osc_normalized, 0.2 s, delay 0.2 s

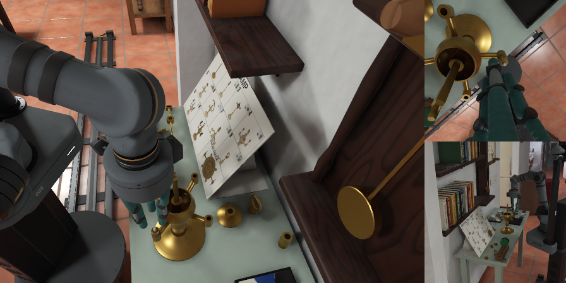R 463 -46 206, 0 0 -100, 43 -90 0, 27. Base. Camera 617 -273 726, -13 65 -75, 97 25 5

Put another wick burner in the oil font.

[-0.153, 0.233, -0.014, 0.009, -0.005, -0.085, 0.58, 0.000, 0.000, 0.000]
